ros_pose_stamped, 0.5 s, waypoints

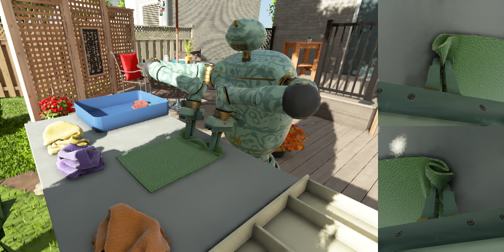R 434 -53 819, 26 10 -96, -96 -9 -27, 9. L 425 88 819, 25 -3 -97, 97 2 25, 6. Base. Camera 975 620 1232, -58 -72 -39, -78 62 1
right_pose: {position: {x: 0.4336, y: -0.0526, z: 0.8191}, orientation: {x: -0.735, y: 0.664, z: -0.061, w: 0.126}}
right_gripper: {position: 0.0094}
left_pose: {position: {x: 0.4250, y: 0.0885, z: 0.8194}, orientation: {x: 0.695, y: 0.707, z: 0.079, w: 0.102}}
left_gripper: {position: 0.0061}
base: {forward: 0.0000, left: 0.0000, turn_left: 0.000}

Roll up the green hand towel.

right_pose: {position: {x: 0.4384, y: -0.0534, z: 0.8299}, orientation: {x: -0.740, y: 0.667, z: -0.017, w: 0.084}}
right_gripper: {position: 0.0060}
left_pose: {position: {x: 0.4289, y: 0.0893, z: 0.8308}, orientation: {x: 0.702, y: 0.708, z: 0.038, w: 0.062}}
left_gripper: {position: 0.0059}
base: {forward: 0.0000, left: -0.0001, turn_left: 0.000}
